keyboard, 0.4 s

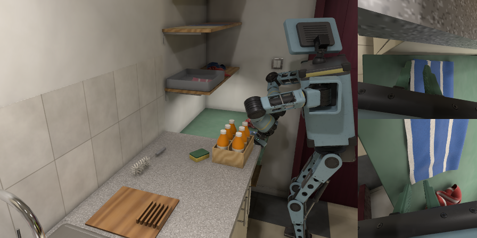R 589 833 1891, -40 85 34, -83 -50 27, 26. L 405 831 1548, -63 76 -16, -69 -45 56, 26. Base. Camera 1659, -1 36 93, 100 2 0

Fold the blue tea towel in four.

R> d6 r18 s2 k2 q3 l3 L> d11 r21 s2 q1 l3
